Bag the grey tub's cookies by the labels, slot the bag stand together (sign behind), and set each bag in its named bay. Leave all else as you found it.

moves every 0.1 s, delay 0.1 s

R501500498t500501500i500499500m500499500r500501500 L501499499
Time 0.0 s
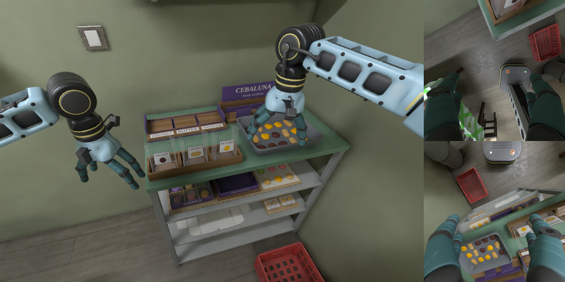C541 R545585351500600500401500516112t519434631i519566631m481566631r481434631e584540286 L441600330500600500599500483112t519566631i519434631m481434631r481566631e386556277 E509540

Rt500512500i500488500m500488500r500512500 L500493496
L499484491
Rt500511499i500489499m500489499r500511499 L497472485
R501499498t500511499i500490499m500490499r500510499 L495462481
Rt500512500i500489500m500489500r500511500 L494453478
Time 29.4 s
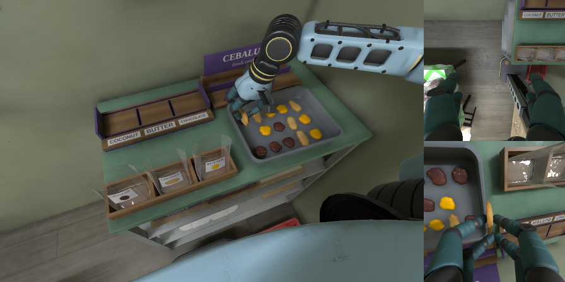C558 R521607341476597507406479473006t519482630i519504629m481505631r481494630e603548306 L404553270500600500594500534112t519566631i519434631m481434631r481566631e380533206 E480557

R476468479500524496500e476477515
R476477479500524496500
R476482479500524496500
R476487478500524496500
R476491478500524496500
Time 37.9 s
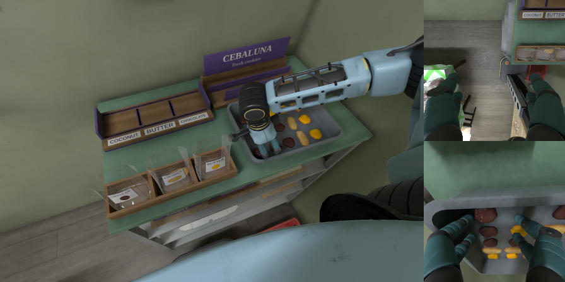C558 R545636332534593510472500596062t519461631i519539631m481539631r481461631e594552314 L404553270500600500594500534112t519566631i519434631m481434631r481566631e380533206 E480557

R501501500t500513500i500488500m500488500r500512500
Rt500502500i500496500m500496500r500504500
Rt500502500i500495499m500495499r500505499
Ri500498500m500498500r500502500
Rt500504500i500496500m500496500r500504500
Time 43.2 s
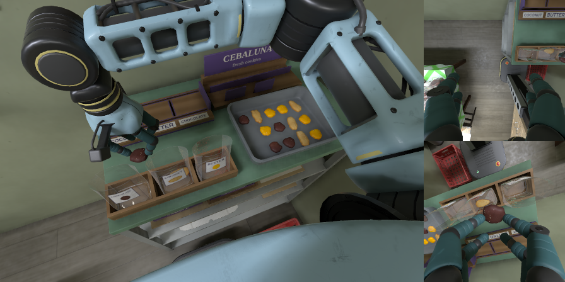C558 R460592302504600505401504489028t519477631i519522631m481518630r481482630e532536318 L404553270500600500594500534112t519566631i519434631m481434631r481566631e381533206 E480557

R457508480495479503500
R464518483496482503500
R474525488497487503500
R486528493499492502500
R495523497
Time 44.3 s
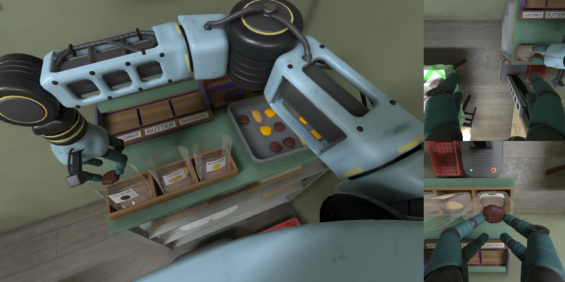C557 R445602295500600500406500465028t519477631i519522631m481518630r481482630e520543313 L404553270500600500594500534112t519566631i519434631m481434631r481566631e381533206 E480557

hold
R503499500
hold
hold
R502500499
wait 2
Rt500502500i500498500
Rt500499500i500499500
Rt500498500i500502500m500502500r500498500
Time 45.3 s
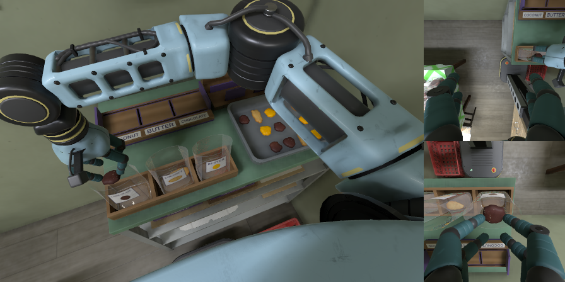C557 R445602295500600500406500465029t519477631i519522631m481518630r481482630e520543313 L404553270500600500594500534112t519566631i519434631m481434631r481566631e381533206 E480557

Rt500496500i500504500m500505500r500495500
Rt500493500i500508500m500510501r500490501
Rt500495500m500510501r500490501
hold
Ri500502500
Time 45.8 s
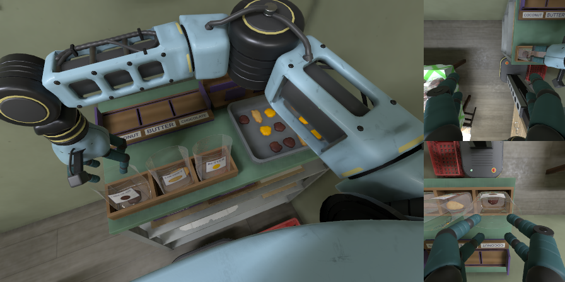C557 R445602295500600500406500465043t519470631i519529631m481528631r481472631e520543313 L404553270500600500594500534112t519566631i519434631m481434631r481566631e381533206 E480557

Rm500502500r500498500
hold
Rm500501500r500499500
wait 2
R505489502500502500500
R510480505501505500500
R521478514502510499500e517485507
R532484521504516498500t500494500i500506500m500506500r500494500e526485511
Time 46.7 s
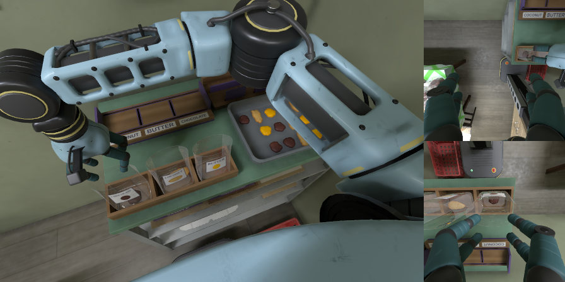C557 R447599296500600501405500468043t519470631i519530631m481530631r481470631e523541314 L404553270500600500594500534112t519566631i519434631m481434631r481566631e381533206 E480557

R540492527505520497500t500489500i500511500m500511500r500489500e532486513
R544496530505523497500
R544498531505524497500
R545499531505524497500
R544498531505523497500
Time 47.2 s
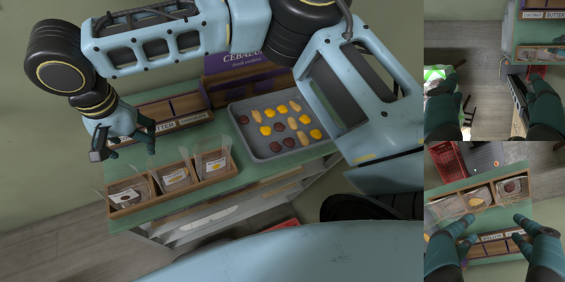C558 R461596307504600506400504493063t519460631i519539631m481539631r481461631e534537319 L404553270500600500594500534112t519566631i519434631m481434631r481566631e381533206 E480557

R545498530505523497500
R545498531505523497500e535494505
R545499531506523497500e534493503
R545499531506523497500
R544499530506524497500
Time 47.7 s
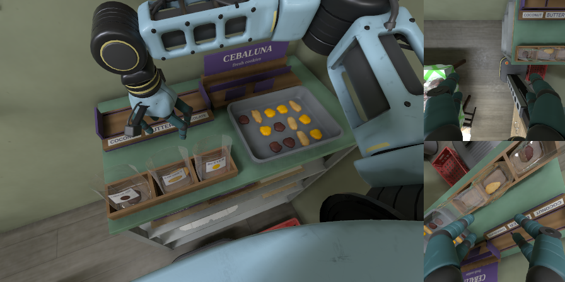C558 R481596321511599511405507529065t519459631i519540631m481540631r481460631e552535322 L404553269500600500594500534112t519566631i519434631m481434631r481566631e381533206 E480557

R544498531505524497500
R544499531505524497500
R545500531505523496500
R545503531506523496500e528498496
R544506530506523497500
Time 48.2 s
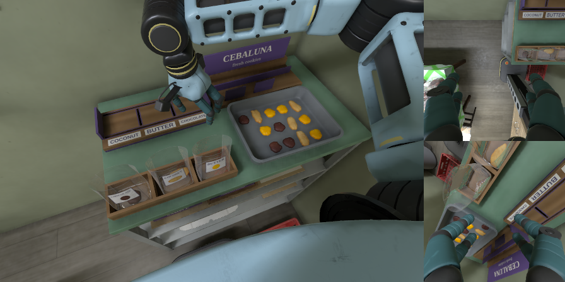C558 R497595333518597513418507557065t519459631i519540631m481540631r481460631e563535322 L404553269500600500594500534112t519566631i519434631m481434631r481566631e381533206 E480557

R544511530506523497500
R544518530505523497500
R544526530505523497500
R542535530505523497500
R540542528506522497500
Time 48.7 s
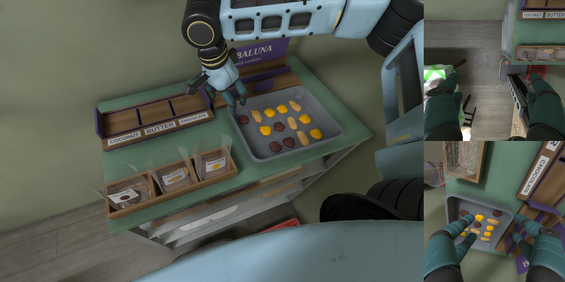C558 R516602347527595513444505583065t519459631i519540631m481540631r481460631e576538320 L404553270500600500594500534112t519566631i519434631m481434631r481566631e381533206 E480557

R536546524505520497500
R531545520505517498500e506516501
R525539516504513498500
R519531513503510499500
R512520507502506499500
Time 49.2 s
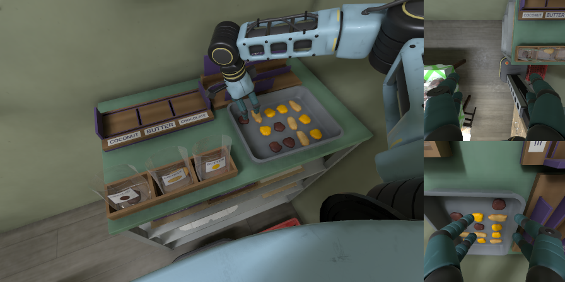C558 R530619356534594510468501595065t519459631i519540631m481540631r481460631e578545321 L404553269500600500594500534112t519566631i519434631m481434631r481566631e380533206 E480557

R506510503
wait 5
R500499499
hold
hold
R506508497500503501500
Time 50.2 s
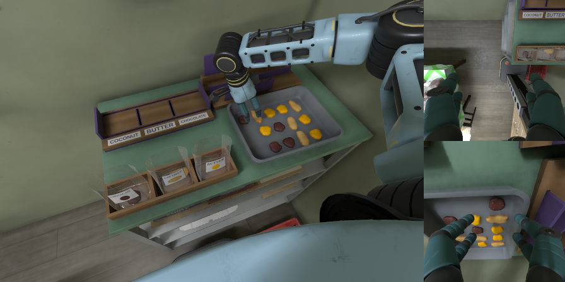C558 R532623358535593510472500596065t519459631i519540631m481540631r481460631e578546321 L404553269500600500594500534112t519566631i519434631m481434631r481566631e381533206 E480557

R511517495500506501500
R513526494500508501500
R511528495
R507527496500504500500
R503522498
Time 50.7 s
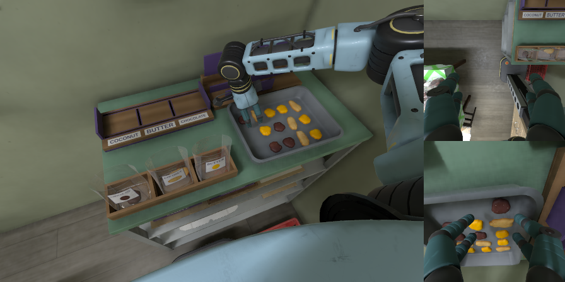C558 R535631356534594508479500598065t519459631i519540631m481540631r481460631e579550321 L404553269500600500594500534112t519566631i519434631m481434631r481566631e380533206 E480557

R501514499
hold
R501502499
Rt500506500i500494500m500494500r500506500
R501500499t500512500i500488500m500488500r500512500
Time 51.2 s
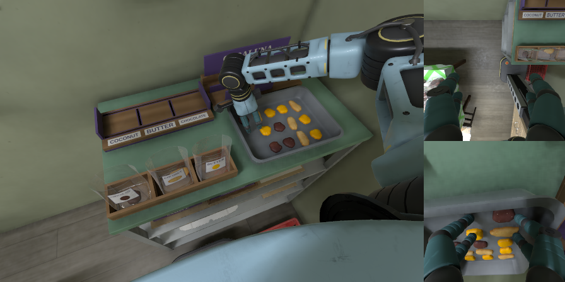C558 R536636356535593507480500598065t519460631i519540631m481540631r481460631e579552321 L404553269500600500594500534112t519566631i519434631m481434631r481566631e381533206 E480557

Rt500512500i500488500m500488500r500512500
Rt500502500i500497500m500497500r500503500
Rt500503499i500495499m500495499r500505499
Ri500497500m500498500r500502500
Rt500505499i500495499m500495499r500505499
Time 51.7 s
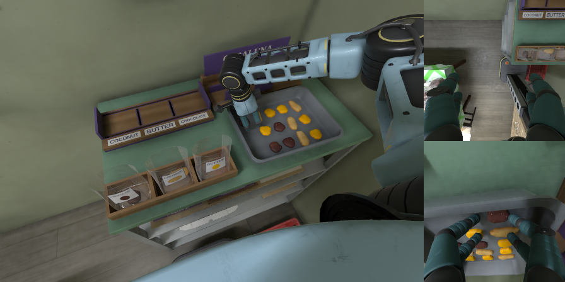C558 R536636356535594507480500598043t519470631i519530631m481529631r481471631e579552321 L404553269500600500594500534112t519566631i519434631m481434631r481566631e381533206 E480557

hold
Rt500501500i500498500m500498500r500502500
Rt500501500i500496500m500497500r500503500
Ri500498500m500498500r500502500
R501501499t500502500i500497500m500497500r500503500
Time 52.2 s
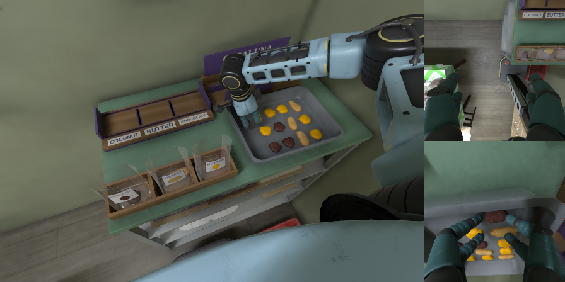C558 R536636356535594507480500598034t519474630i519525631m481525630r481475630e579552321 L404553269500600500594500534112t519566631i519434631m481434631r481566631e381533206 E480557

R501502499t500500501i500499500m500499500r500501500
Rt500502500i500497500m500497500r500503500
Rt500504501i500496501m500497501r500503501
Rm500497501r500503501
Rt500499500i500501500m500496500r500504500
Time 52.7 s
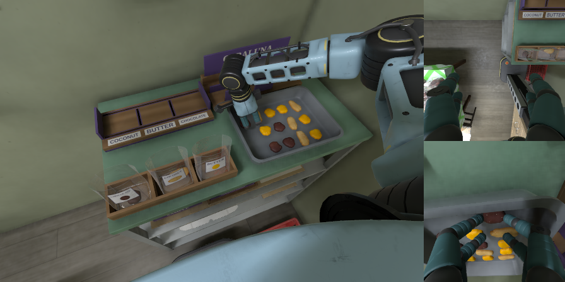C557 R536637356535594507480500598030t519476631i519522631m481522631r481478631e579552321 L404553270500600500594500534112t519566631i519434631m481434631r481566631e381533206 E480557

Rm500495500r500505500
Rt500504499i500495499m500496499r500503499
Rt500505499r500502499
hold
R501500499i500495499
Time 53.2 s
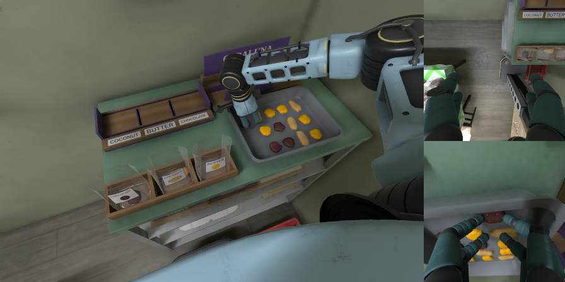C557 R536637356534594507480500598028t518477631i519522631m481517630r481483630e579552321 L404553270500600500594500534112t519566631i519434631m481434631r481566631e381533206 E480557

R501498499
R501495499
R501491499
R501487499
R500484499e501490499
R500488499
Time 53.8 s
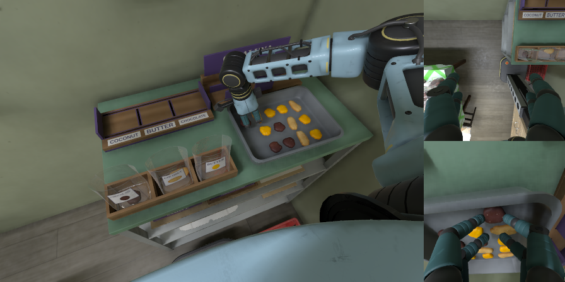C558 R536634356535594507480500598028t518477631i519522631m481516630r481483630e580552321 L404553269500600500594500534112t519566631i519434631m481434631r481566631e381533206 E480557

hold
hold
R501499499
hold
R501499499
R501493499
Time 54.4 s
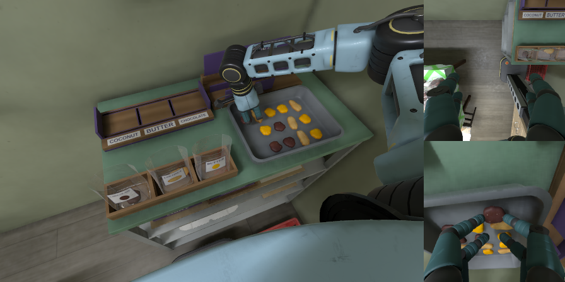C558 R536631356535594507480500598028t518477631i519522631m481516630r481483630e580549320 L404552269500600500594500534112t519566631i519434631m481434631r481566631e381533206 E480557

R501481499
R499466498500499500500
R496452496500497500500
R490443493499494501500
R483439487498490501500e501476496
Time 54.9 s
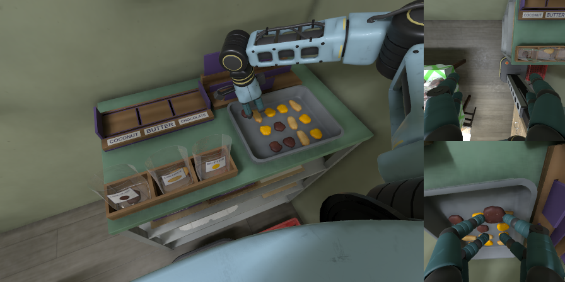C558 R534617355534594508477500597028t518477631i519522631m481516630r481483630e582544319 L404552269500600500594500534112t519566631i519434631m481434631r481566631e381533206 E480557

R474441482497485502500e494475498
R466446477496481502500
R461455473495478502500
R459464471494477502500
R458472470494476502500
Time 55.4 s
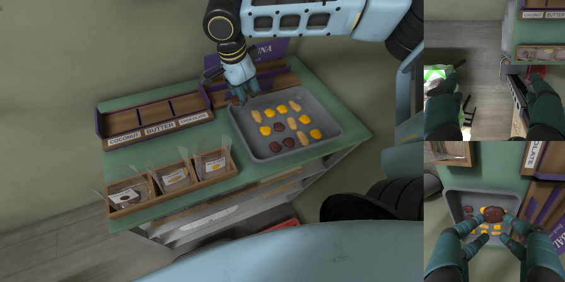C558 R521597347529595512453504588028t518477631i519522631m481516630r481483630e578536319 L404553270500600500594500534112t519566631i519434631m481434631r481566631e381533206 E480557

R457479470494476503500
R457486469494476503500e473491504
R457491469495477503500e471493504
R457495469495477503500e470495504
R457498469495476503500e469498504
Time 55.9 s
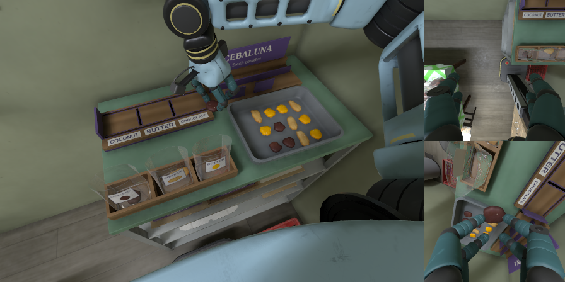C558 R503590334521597513426507567028t518477631i519522631m481516630r481483630e567532320 L404553269500600500594500534112t519566631i519434631m481434631r481566631e381533206 E480557

R457501469494476503500e468500503
R458501469494476503500e467501502
R458501469494476504500e467502501
R457501470495476504500
R458502470495476504500
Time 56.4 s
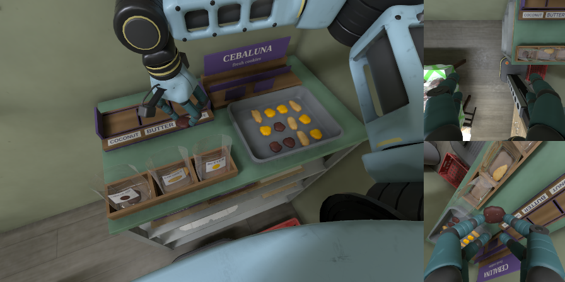C558 R485591322514598511408508537028t518477631i519522631m481516630r481483630e554532321 L404553269500600500594500534112t519566631i519434631m481434631r481566631e381533206 E480557

R457501470495477504500
R458501470495477503500
R458501469494477503500
R458501470494476503500e463504491
R457501469494476504500e463504489
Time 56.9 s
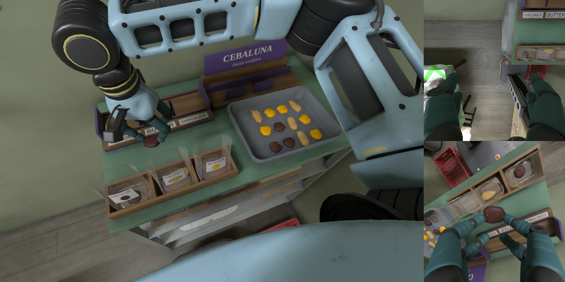C558 R466592310507600507400507504028t518477631i519522631m481516630r481483630e538535319 L404553270500600500594500534112t519566631i519434631m481434631r481566631e381533206 E480557

R457501470495476504500e464507488
R457502470495476504500e463509486
R461507472496478504500
R466517476496481503500
R476525482497486503500
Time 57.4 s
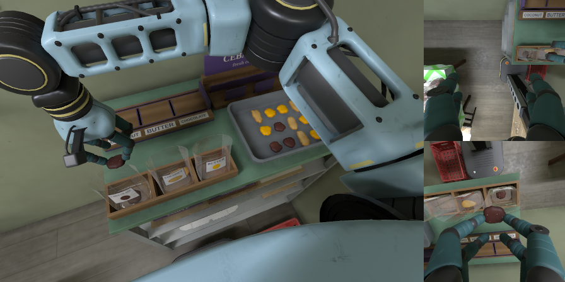C557 R450593299502600501403502474028t518477631i519522631m481516630r481483630e526537315 L404553270500600500594500534112t519566631i519434631m481434631r481566631e381533206 E480557

R487528490
R495523495
R500514499
hold
hold
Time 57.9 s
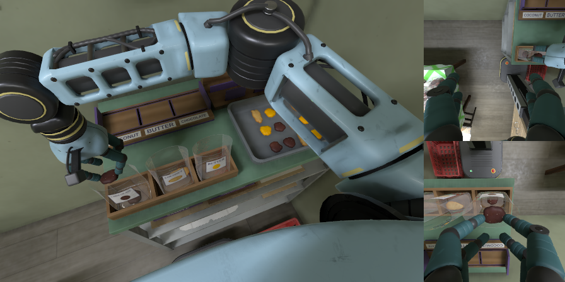C558 R445602295500600499406500465028t518477631i519522631m481516630r481483630e520543313 L404553270500600500594500534112t519566631i519434631m481434631r481566631e381533206 E480557

Rt500503500i500494498
hold
hold
hold
hold
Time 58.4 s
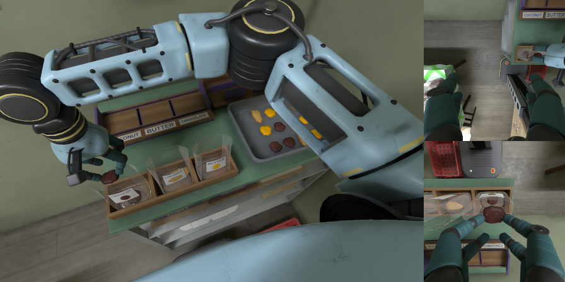C557 R445602295500600499406499465028t518477631i519521631m481516630r481483630e520543313 L404553270500600500594500534112t519566631i519434631m481434631r481566631e381533206 E480557

R503499500
hold
hold
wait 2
Rt500502500i500498500
Rt500501500i500501500
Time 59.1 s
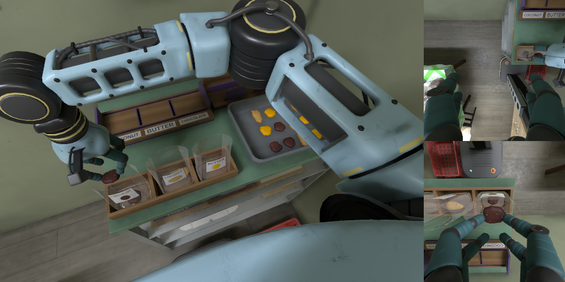C557 R445602296500600499406499465028t518477631i519521631m481516630r481483630e520543313 L404553270500600500594500534112t519566631i519434631m481434631r481566631e381533206 E480557

Rt500498500i500502500m500502500r500498500
Rt500495500i500504500m500505500r500495500
Rt500491500i500508500m500512501r500489501
Rt500495500i500506500r500490501
Rm500508501r500492501
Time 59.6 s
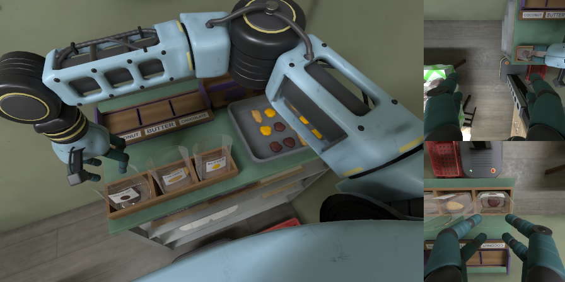C557 R445602296500600499406499465040t518470632i519527631m481523631r481477630e520543313 L404553270500600500594500534112t519566631i519434631m481434631r481566631e381533206 E480557

Ri500502500m500505500
Rr500497500
hold
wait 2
R504490501
R509481505t500500499
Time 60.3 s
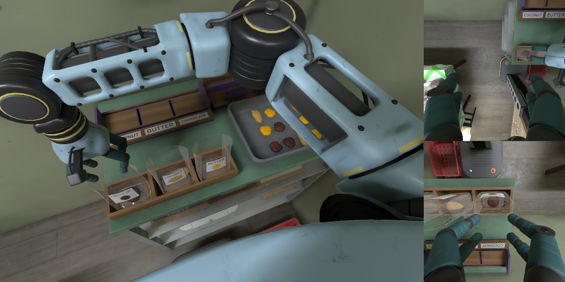C557 R445602296500600499406499465044t518470632i519530631m481530631r481470631e520543313 L404553270500600500594500534112t519566631i519434631m481434631r481566631e381533206 E480557

R521479513500500501500
R534485522499500502500t500495500i500506500m500506500r500494500e535491517
R546493530499500503500t500492500i500508500m500508500r500492500
R553497536499500503500
R556499538499501503500
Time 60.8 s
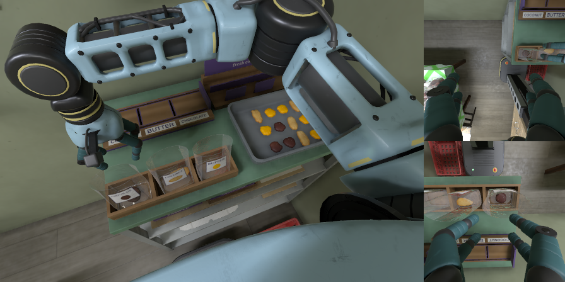C557 R456596303497600499406497465055t518464631i519535631m481535631r481465631e536540320 L404553270500600500594500534112t519566631i519434631m481434631r481566631e381533206 E480557

R558499539499501503500
R558500538498501502500
R558500539499501502500e563504503
R558500539499501502500
R558499539499500503500
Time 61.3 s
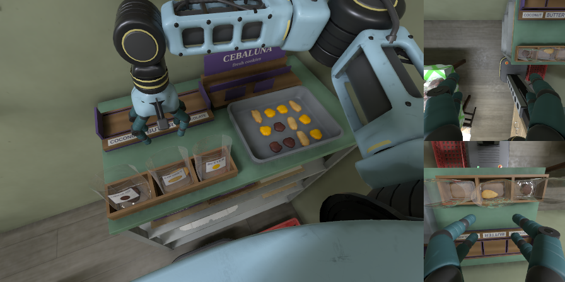C558 R479596319492600497406492466059t518462631i519537631m481538631r481462631e562542324 L404553269500600500594500534112t519566631i519434631m481434631r481566631e381533206 E480557

R558499539499500503500
R558500539499500503500
R558501539499501502500e548506485
R557504538499501502500
R556509538499501502500
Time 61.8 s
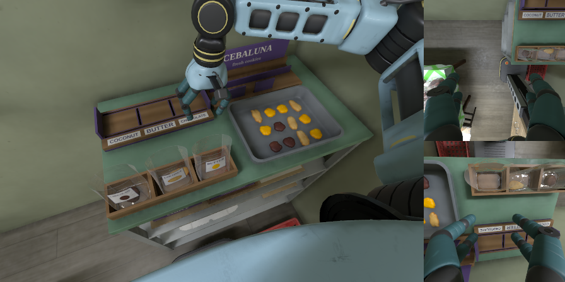C558 R502596335487599495407486467059t518462631i519537631m481538631r481462631e585546318 L404553269500600500594500534112t519566631i519434631m481434631r481566631e381533206 E480557

R555515537499501503500
R554522536
R552529535499501502500
R548535532499500502500
R544540530499500502500
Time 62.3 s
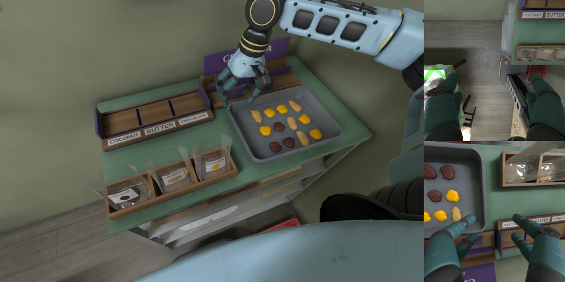C558 R523604351483598493407482468059t518462631i519537631m481538631r481462631e597552311 L404553270500600500594500534112t519566631i519434631m481434631r481566631e380533206 E480557

R539541526500500502500
R534539522e506508496
R527533518501501501500
R521526513
R513516508
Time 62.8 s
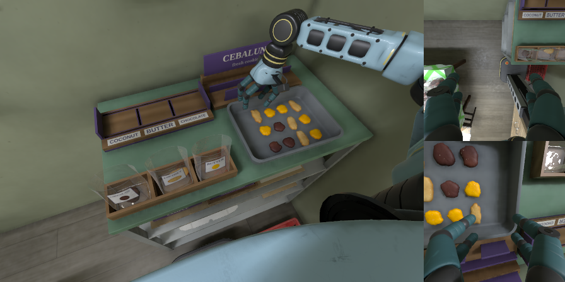C558 R538619361480598492407479469059t518462631i519537631m481538631r481462631e600555309 L404552270500600500594500534112t519566631i519434631m481434631r481566631e380533206 E480557

R507508503
R503503501500500500500
R501500499
hold
R500499499
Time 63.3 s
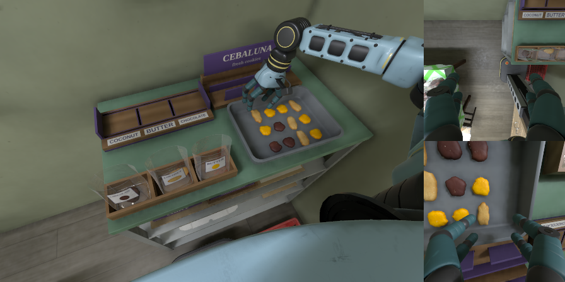C558 R540623362480598492407479469059t518462631i519537631m481538631r481462631e600556309 L404552270500600500594500534112t519566631i519434631m481434631r481566631e380533206 E480557

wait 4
R499499499
R498499498
hold
hold
hold
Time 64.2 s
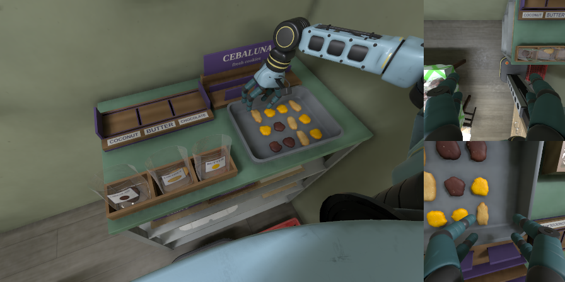C558 R540623362480598493407479469059t518462631i519537631m481538631r481462631e600556309 L404552270500600500594500534112t519566631i519434631m481434631r481566631e380533206 E480557

hold
R502505500498500508500
R503510500496500514500
R505518501494500519500
R505523501494500519500
R504525500496500514500
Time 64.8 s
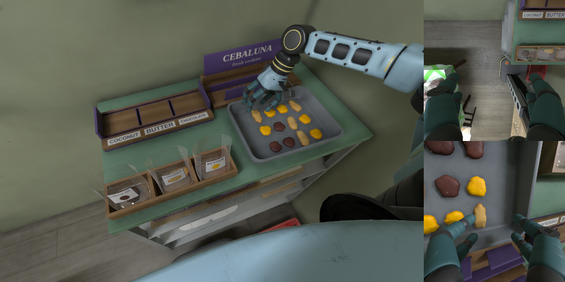C558 R540627362464592487413462470059t518462631i519537631m481538631r481462631e602559307 L404552270500600500594500534112t519566631i519434631m481434631r481566631e380533206 E480557

R501523499498501508500
R496514493498500508500
R492505487496500512500
R490498482495500516500
R490496479494500517500
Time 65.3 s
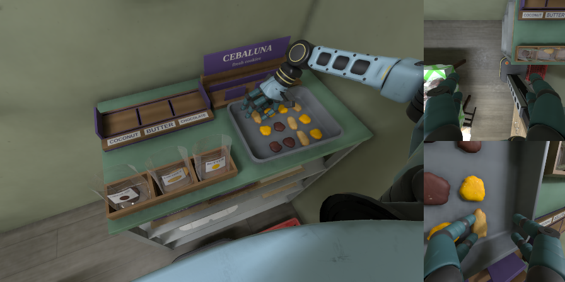C558 R538633359449584482420446473059t518462631i519537631m481538631r481462631e603562306 L404552269500600500594500534112t519566631i519434631m481434631r481566631e381533206 E480557

R489496478496500513500
R487498477
R485499477
R484499476
R484499476499500501500
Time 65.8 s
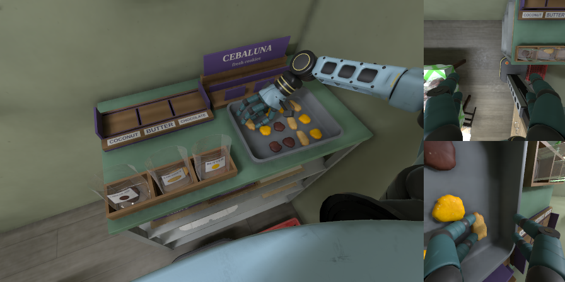C558 R533632351440578480427437475059t518462631i519537631m481538631r481462631e606563302 L404552270500600500594500534112t519566631i519434631m481434631r481566631e380533206 E480557

R485499478499500502500
R489499489499500501500
R493499501e494498507
R495499506500500501500e493498508
R495499504499500503500e495500505
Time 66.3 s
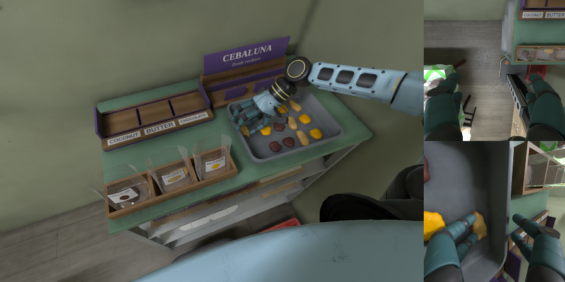C557 R528632347439577479427436476059t518462631i519537631m481538631r481462631e606562303 L404552270500600500594500534112t519566631i519434631m481434631r481566631e380533206 E480557

R494499500499500504500
R494498497499500505500
R494499497499500504500
R495499497
R497501499501500496500
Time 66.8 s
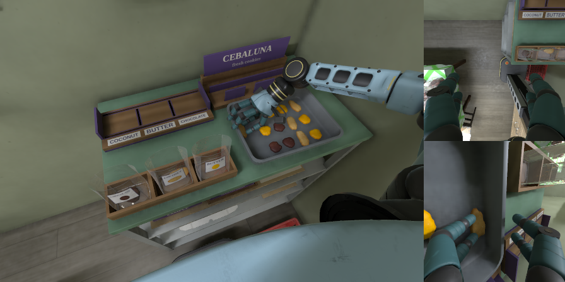C558 R525632347435573478431432477059t518462631i519537631m481538631r481462631e605564303 L404553270500600500594500534112t519566631i519434631m481434631r481566631e380533206 E480557

R499502500504500488500i500499500m500499500r500501500
R499503503506500481500t500504500i500494500m500494500r500506500
R497503506508500478500t500508499i500488499m500488499r500512499
R495505508508500477500t500504500i500496500m500496500r500504500
R495506509508500477500
